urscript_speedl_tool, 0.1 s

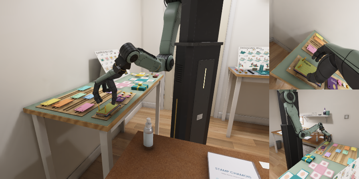R -144 277 712, 0 100 -1, -93 0 38, 59, tips 20 17 149, 31 95 150, 8 95 150, -13 48 79. Base. Camera 342, 0 30 95, 100 1 0

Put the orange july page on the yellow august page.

speedl(in_tool([0.003, 0.190, -0.044, 0.00, 0.00, 0.00]), a=5)
rq_move(123)
set_thumb([0.000, 0.000, 0.000])
set_index([0.000, 0.000, 0.000])
set_middle([0.000, 0.000, 0.000])
set_ring([0.000, 0.000, 0.000])
set_base([0.000, 0.000, 0.00])
